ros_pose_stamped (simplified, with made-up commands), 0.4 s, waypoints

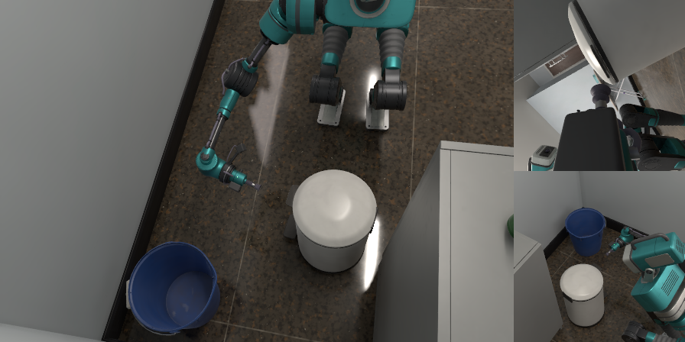R 575 -263 364, 26 95 -16, -27 -9 -96, 40. Camera 1072 -13 1546, -42 -20 -89, -19 97 -13
pose: {position: {x: 0.5747, y: -0.2626, z: 0.3638}, orientation: {x: -0.739, y: 0.190, z: -0.008, w: 0.647}}
gripper: {position: 0.0400}

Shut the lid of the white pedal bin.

finished: true
